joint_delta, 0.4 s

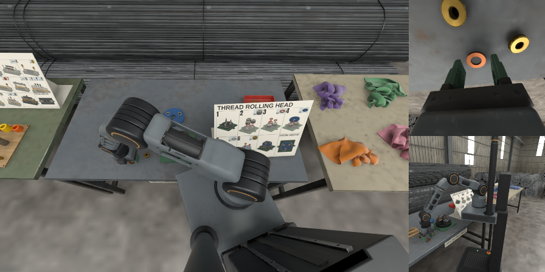R joints -51 62 84 1 35 72, 379 399 27, -1 0 -100, -36 -93 0, 52. Torso joints 572. Base. Head -20 63. Camera 0 145 800, 43 -16 -89, -34 -94 0

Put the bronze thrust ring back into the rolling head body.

R501511493501493498500 B500500500 E500499
